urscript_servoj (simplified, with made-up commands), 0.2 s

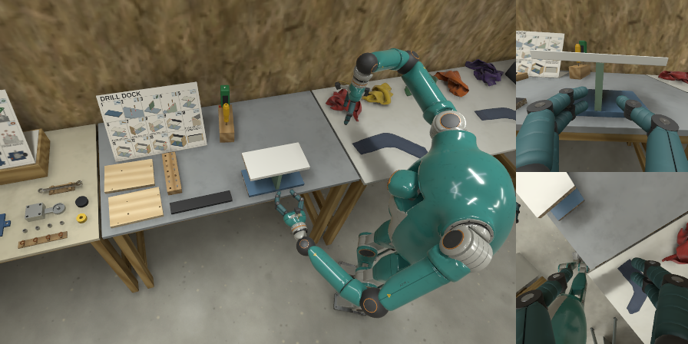R joints 80 82 -43 114 -73 108 -35, 378 -296 313, 0 0 -100, 0 -100 0, 84, tips 0 -51 146, 12 49 147, -12 50 147. L joints 35 32 -42 80 -27 24 157, 545 8 79, 50 -87 2, -87 -50 0, 40, tips 0 29 145, 12 -28 146, -12 -27 147. Torso joints 484. Base. Camera 561 758 1235, 9 -58 -81, -97 -24 7
right: servoj([1.3929, 1.4296, -0.7483, 1.9870, -1.2664, 1.8792, -0.6153])
right: rq_move(86)
right: set_thumb([0.000, -0.051, 0.146])
right: set_index([0.012, 0.049, 0.147])
right: set_middle([-0.012, 0.050, 0.147])
left: servoj([0.6150, 0.5571, -0.7336, 1.3956, -0.4627, 0.4130, 2.7427])
left: rq_move(175)
left: set_thumb([0.000, 0.029, 0.145])
left: set_index([0.012, -0.028, 0.146])
left: set_middle([-0.012, -0.027, 0.147])
set_torso([0.484])
set_base([0.000, 0.000, 0.0000])

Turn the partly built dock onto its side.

right: rq_move(85)
right: set_index([0.012, 0.050, 0.147])
left: servoj([0.6503, 0.5356, -0.7656, 1.3603, -0.4137, 0.3990, 2.7031])
left: rq_move(173)
left: set_middle([-0.012, -0.028, 0.147])
